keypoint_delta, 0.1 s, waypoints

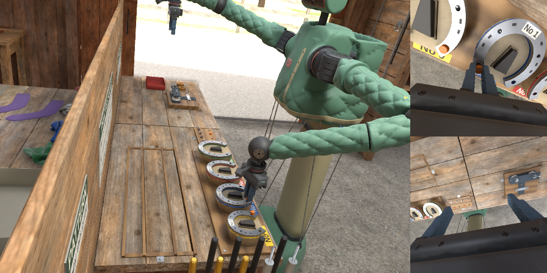R -135 294 1807, 0 100 0, -20 0 98, 110. L 274 722 999, 0 100 0, -43 0 90, 13. Base. Camera 1664, 7 44 89, 99 -15 0

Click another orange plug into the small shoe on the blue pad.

R500500500501500500501500500 L500512500507500488496500512 B500500500
